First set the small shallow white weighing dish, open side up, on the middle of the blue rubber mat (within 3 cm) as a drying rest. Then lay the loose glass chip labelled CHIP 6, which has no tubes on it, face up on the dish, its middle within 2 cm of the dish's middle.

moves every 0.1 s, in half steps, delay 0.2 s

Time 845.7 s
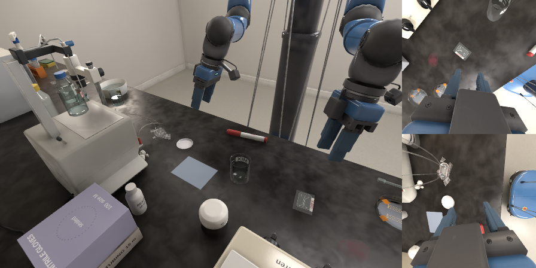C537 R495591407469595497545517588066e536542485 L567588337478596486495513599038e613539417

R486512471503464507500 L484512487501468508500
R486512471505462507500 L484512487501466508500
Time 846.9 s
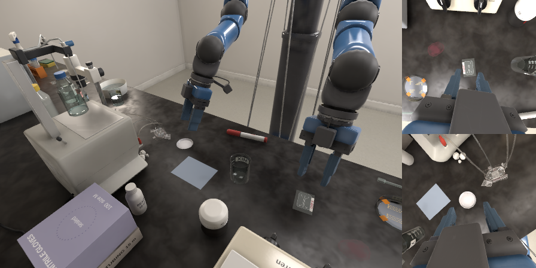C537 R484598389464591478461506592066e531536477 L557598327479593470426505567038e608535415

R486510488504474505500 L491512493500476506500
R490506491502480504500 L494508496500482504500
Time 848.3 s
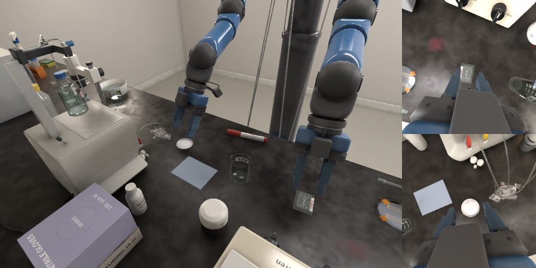C537 R480601385466590472437500577066e528533475 L554601325482592466412500547038e605533413

Re502530504 Le503528503
Re501528502 Le501526502
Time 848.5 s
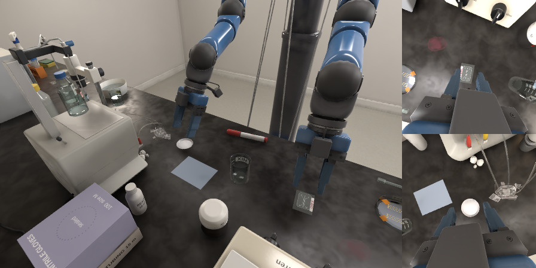C537 R480601385466590472437500577066e528535475 L554601325482592466412500547038e605535413

Re501530502 L500498500e501530502
Re501534502 Le501534502
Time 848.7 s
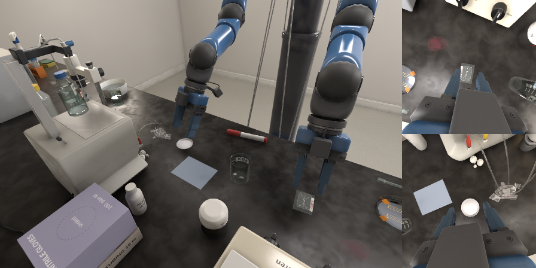C537 R480601385466590472437500578066e529538475 L554601325482592466412500547038e605538413

Re501536502 Le501536502
Re500536500 Le500536500
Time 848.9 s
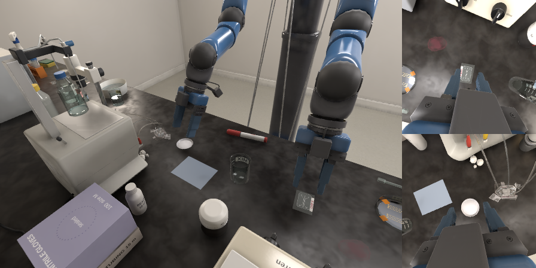C537 R480601385466590472437500577066e529542476 L554601325482592466412500547038e605542414

Re500538500 L500498500e500538500
Re499540498 Le499540498
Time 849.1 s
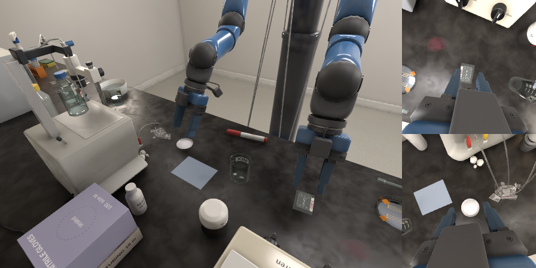C537 R480601385466590472437500577066e529546476 L554601325482592466412500547038e605546414

R500498500e498540496 Le499540498
Re498538496 Le498538496
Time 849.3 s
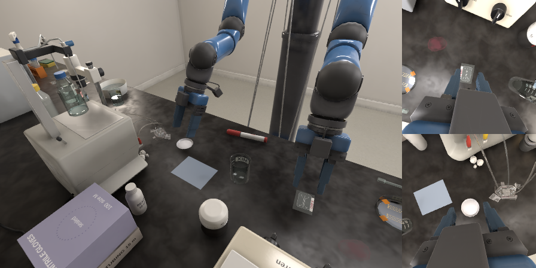C537 R480601385466590472437500577066e529550476 L554601325482592466412500547038e605550414

Re498536496 Le498536496
Re498536494 Le498536494
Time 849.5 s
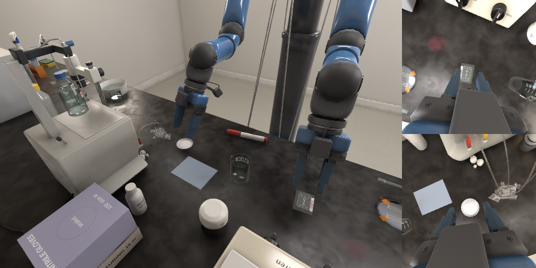C537 R480601385466590472437500577066e529555476 L554601325482592466412500547038e605554414

Re498536494 Le498536494
Re497536493 Le498536494
